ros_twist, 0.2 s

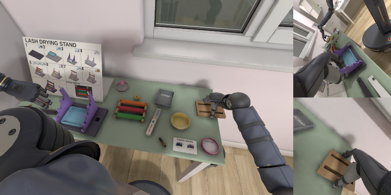R 629 -18 18, 0 0 -100, 89 45 0, 88, tips 14 -5 125, 24 97 126, 6 98 125, -10 41 58, -22 40 53. L 161 614 123, 25 3 -97, -33 94 -6, 18, tips 15 -31 125, 24 -63 126, 7 -63 125, -10 -40 66, -21 -39 59. Base. Head 33 51. Camera 113 41 611, 52 34 -78, 54 -84 0

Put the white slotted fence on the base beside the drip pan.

right_twist: {linear: {x: -0.009, y: 0.041, z: 0.007}, angular: {x: 0.00, y: -0.01, z: -0.17}}
right_gripper: {position: 0.073}
right_thumb: {thumb_x: 0.000, thumb_y: 0.000, thumb_z: 0.000}
right_index: {index_x: 0.000, index_y: 0.000, index_z: 0.000}
right_middle: {middle_x: 0.000, middle_y: 0.000, middle_z: 0.000}
right_ring: {ring_x: 0.000, ring_y: 0.000, ring_z: 0.000}
right_little: {little_x: 0.000, little_y: 0.001, little_z: -0.006}
left_twist: {linear: {x: 0.000, y: 0.000, z: 0.000}, angular: {x: 0.00, y: 0.00, z: 0.00}}
left_gripper: {position: 0.018}
left_thumb: {thumb_x: 0.000, thumb_y: 0.000, thumb_z: 0.000}
left_index: {index_x: 0.000, index_y: 0.000, index_z: 0.000}
left_middle: {middle_x: 0.000, middle_y: 0.000, middle_z: 0.000}
left_ring: {ring_x: 0.000, ring_y: 0.000, ring_z: 0.000}
left_little: {little_x: 0.000, little_y: 0.000, little_z: 0.000}
cmd_vel: {linear: {x: 0.000, y: 0.000}, angular: {z: 0.00}}
head: {pan: 0.00, tilt: 0.00}
